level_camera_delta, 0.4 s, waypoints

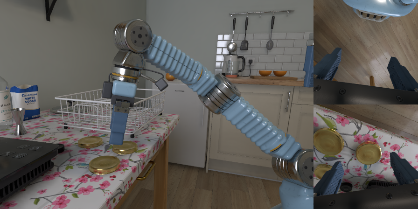R -94 155 454, -17 98 -3, 21 0 -98, 94. L 312 19 320, 0 100 0, 46 0 -89, 94. Camera 242, 0 19 98, 100 -2 0

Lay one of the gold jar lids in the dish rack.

R475559489500500500500 L500500500500500500500
